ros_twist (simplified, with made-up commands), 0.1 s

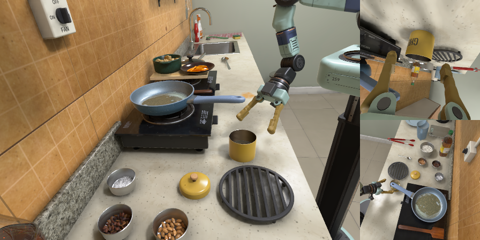R 300 -155 946, 77 2 -64, -3 100 1, 100. Camera 796 213 1310, -46 -74 -49, -82 57 -10

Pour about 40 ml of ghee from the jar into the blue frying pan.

twist: {linear: {x: 0.093, y: -0.009, z: -0.097}, angular: {x: 0.01, y: -0.01, z: 0.18}}
gripper: {position: 0.100}
